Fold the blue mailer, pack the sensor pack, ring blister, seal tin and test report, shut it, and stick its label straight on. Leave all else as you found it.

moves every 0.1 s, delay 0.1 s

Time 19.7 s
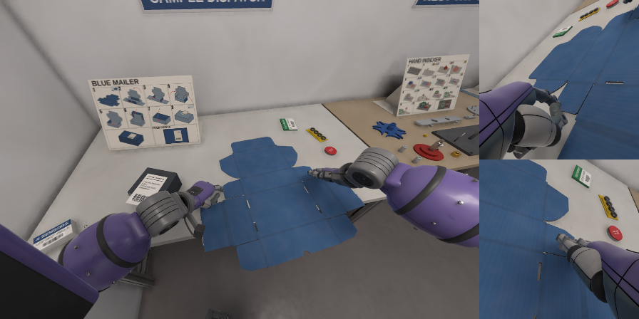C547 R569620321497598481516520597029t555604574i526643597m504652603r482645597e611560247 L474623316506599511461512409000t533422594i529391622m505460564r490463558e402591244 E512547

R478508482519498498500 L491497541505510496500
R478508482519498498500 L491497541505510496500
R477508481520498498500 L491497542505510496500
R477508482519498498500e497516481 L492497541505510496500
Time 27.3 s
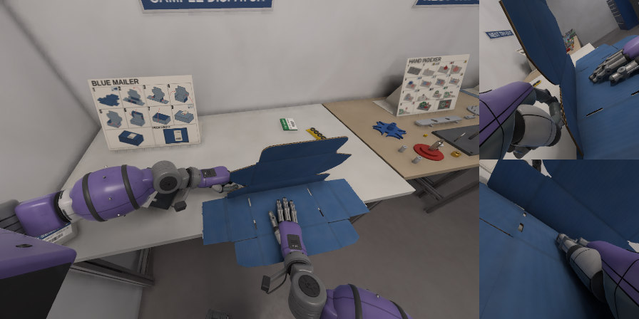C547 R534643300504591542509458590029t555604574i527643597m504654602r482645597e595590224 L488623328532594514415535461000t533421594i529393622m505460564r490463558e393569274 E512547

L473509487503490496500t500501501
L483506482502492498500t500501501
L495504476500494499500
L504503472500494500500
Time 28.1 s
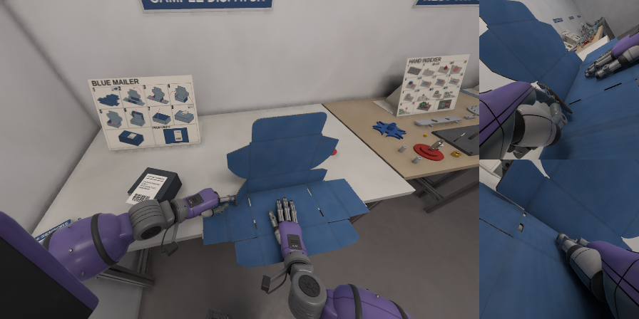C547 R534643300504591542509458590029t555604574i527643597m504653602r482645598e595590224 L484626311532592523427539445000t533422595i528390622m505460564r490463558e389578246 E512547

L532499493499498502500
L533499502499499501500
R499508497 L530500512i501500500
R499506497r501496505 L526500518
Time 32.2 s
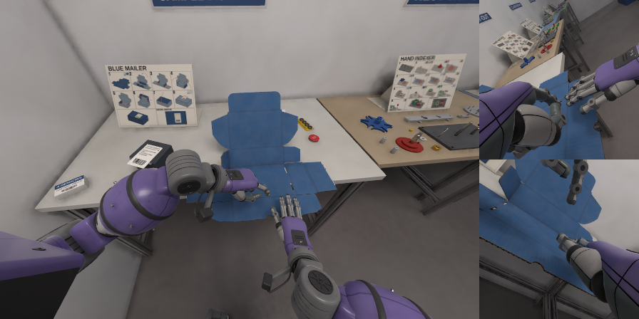C547 R534632296504594534510466593029t555604574i527643597m504653602r482644597e598587225 L504606311512599505410513459000t533422595i529390621m505460564r490463558e413589274 E512547

R497503487499482500500 L492512550499512504500
R497503485499481500500 L491513553499513504500
R497503485499482500500 L492512551499513504500
R497502487499485500500 L494513540499511504500
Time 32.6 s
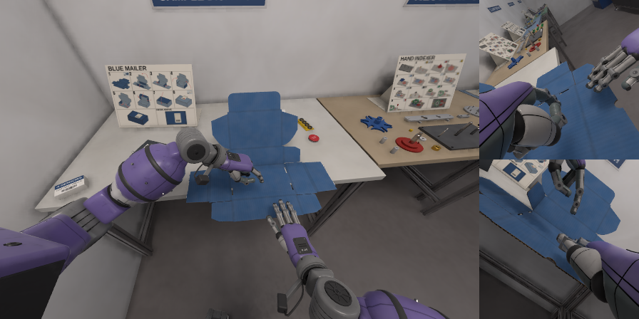C547 R532633291497594533488467594029t555604574i527643597m504653602r482644597e605580222 L501610330507600502404508474000t533422595i529390621m505460564r490463558e416583284 E512547

R497502489499487500500 L497515529500509504500
R498502491499488501500 L501521515500506504500
R498502491499488501500 L503525507500504504500
R498503489499488500500 L504526501500502504500
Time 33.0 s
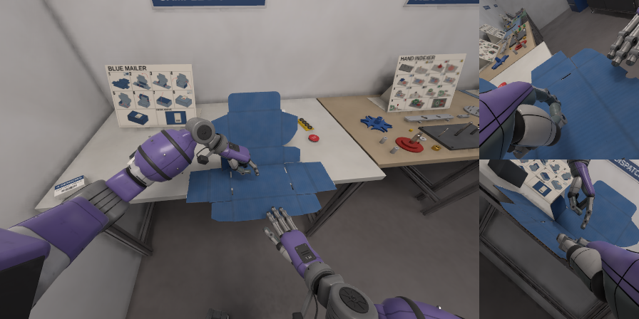C547 R531634286490595531470468590029t555604574i527643597m504653602r482644597e610574220 L500617343502600500401502488000t533422595i529390621m505460564r490463558e423581292 E512547

R498505489499487500500 L504523499500501503500
R500513489499488500500e505491500 L502518499
R501520489499490500500e502497499 L500513499
R501525494500494500500e497505500 L500510500
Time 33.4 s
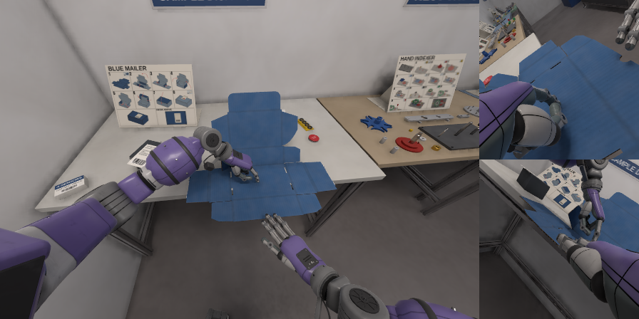C547 R530637281485595527454469583029t555604574i527643597m504653602r482644597e612570219 L501627343498600499401498490000t533422595i529390621m505460564r490463558e426583292 E512547

R500526502500497500500 L499510500
R499520512 L500511499i499500500
R499511519 L500512499
R499500521 Li498501501
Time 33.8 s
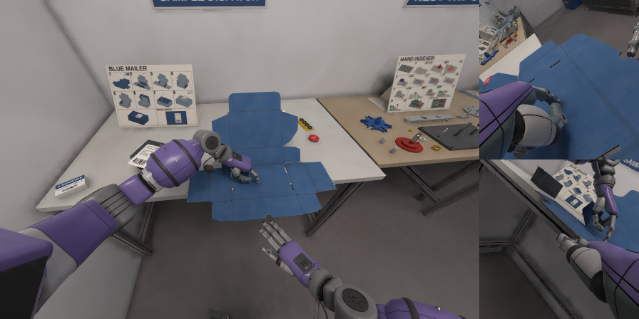C547 R530646282484595526449469580029t555604574i527643597m504653602r482644597e611573221 L501628344501600500401501490000t533422595i530389621m505460564r490463558e427584291 E512547

R499491518 Li498503502
R499480512 Li497504502
R500471509500499500500 Li498505502
R499466512r499502498 Li498508503
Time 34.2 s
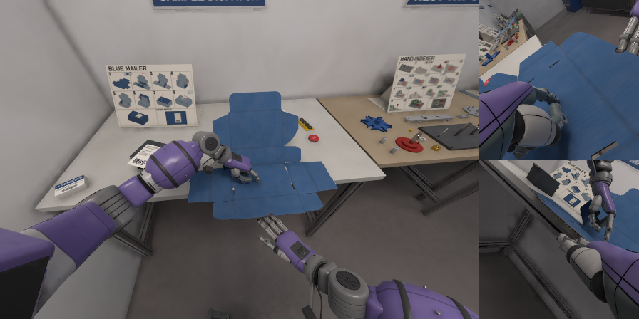C547 R529644288484595526449469581029t555604574i527643597m504653602r483643599e610573225 L501629344502600500401502490000t533422595i529385620m505460564r490463558e426584291 E512547

R498466519m500503496
R497471528m500504495r498504496e503488522 Li500509503
R497478535m500504495e499491527 Li501510504
R496488539m500502497r498505495e495496528
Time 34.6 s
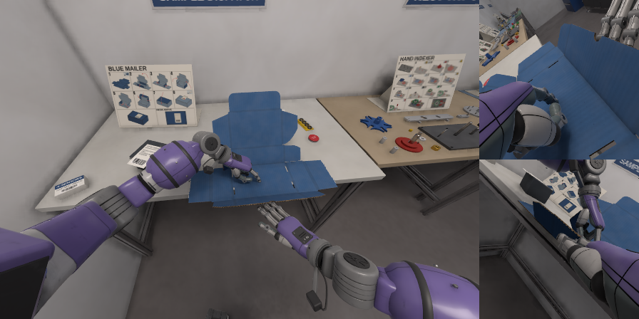C547 R529631295484595525448470580028t555604574i527643597m505651605r483641601e613567232 L501629344502600500401502490000t533422595i527385619m505460564r490463558e426584291 E512547

R496497540m500503496r498505494e492501527
R497504535m499503496r498504495e490504523 Li501512504
R498507527m499501499r497505493e491504517 Li501513504
R500504515500501500500e495501510 Li502514505
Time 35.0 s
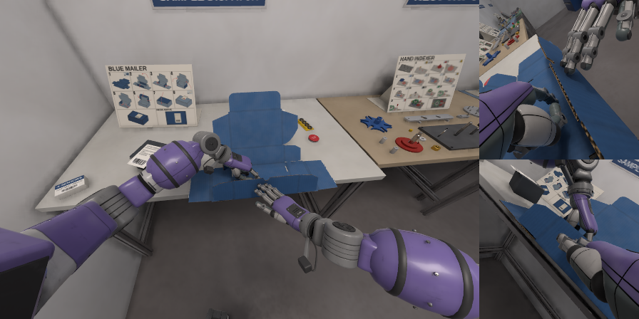C547 R527629309484595526448469580029t555604574i527643597m505654601r484644598e610567242 L502629344502600500401502489000t533422595i528385619m505460564r490463558e426584291 E512547

R501497504499502499500m500499502
R504485493496503498500m499499501r499500500
R505473486493505497500m498499501r501498503 Li501515505
R506466483492506496500m497500500r501497504 Li501517505
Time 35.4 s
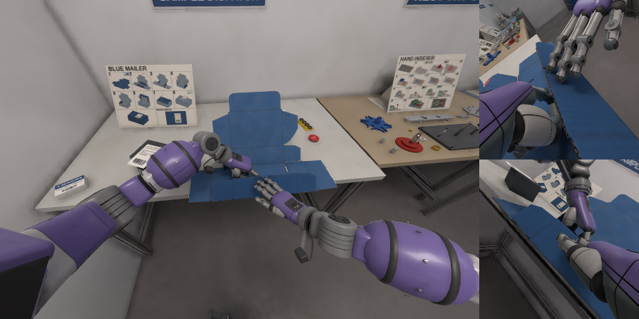C547 R527628311485596525449471581029t555604574i527643597m507653602r481648593e610566244 L502629344502600500401502489000t533422595i528386620m505460564r490463558e427584291 E512547

R505465485492507495500m497501499
R502469493491509495500m497501499r501499501 Li501518505
R498474503490511496500m500500499
R494476512490513497500m501500500e487491534 Li501518505
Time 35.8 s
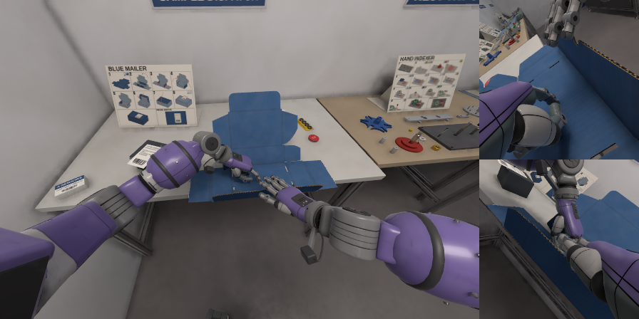C547 R529614305492599515457483589029t555604574i527643597m503653602r482645597e612558247 L502629344502600500401502489000t533422595i528387620m505460564r490463558e426584291 E512547

R492475517490515496500
R491476519490515496500 Li501519506
R492479517491513497500
R495487511494508498500 L496509497500502505500i501520506
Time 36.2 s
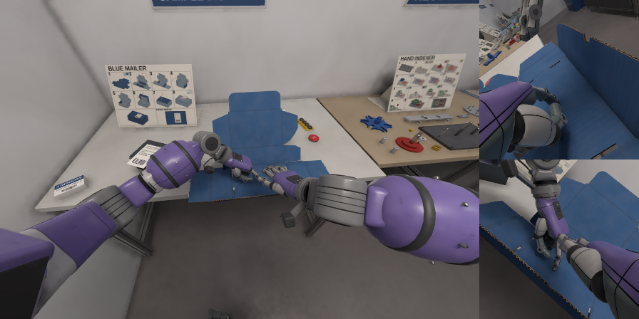C547 R527604310499600502475498597029t555604574i527643597m504653602r482645597e606555261 L502628344503600500401503489000t533422595i529388620m505460564r490463558e426584290 E512547

hold
hold
L496510497499501505500i501520505
L496510497i501520505
